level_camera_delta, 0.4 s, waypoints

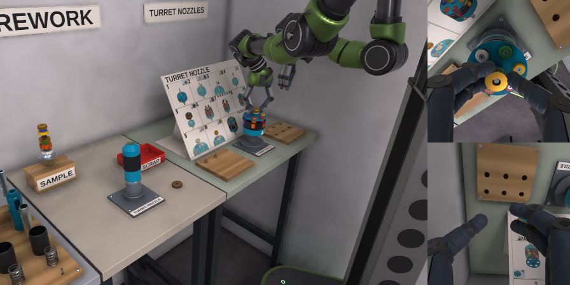R 313 399 1301, 0 100 0, -53 0 -85, 26, tips 0 -22 146, 12 21 147, -12 21 146. L 181 448 1152, 0 100 0, 100 0 6, 16, tips 0 17 144, 12 -12 145, -12 -19 146. Base. Camera 602, 3 46 89, 100 -6 0

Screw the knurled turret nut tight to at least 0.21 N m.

R500499499t500499500i500500501m500499500 L500500496500569500487t500481492i500511495m500514495 B500500500
